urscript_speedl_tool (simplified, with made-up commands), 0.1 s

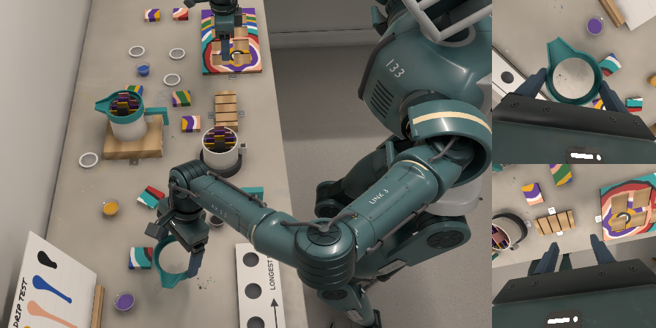R -56 901 1083, 0 100 -1, -5 1 100, 60. L -144 965 510, -19 96 -22, -63 5 77, 97. Base. Camera 1887, 0 79 61, 100 0 0

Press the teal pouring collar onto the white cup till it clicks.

right: speedl(in_tool([0.000, 0.000, 0.000, 0.00, 0.00, 0.00]), a=5)
right: rq_move(116)
left: speedl(in_tool([-0.124, 0.139, -0.143, -0.08, -0.13, 0.56]), a=5)
left: rq_move(52)
set_base([0.000, 0.000, 0.00])
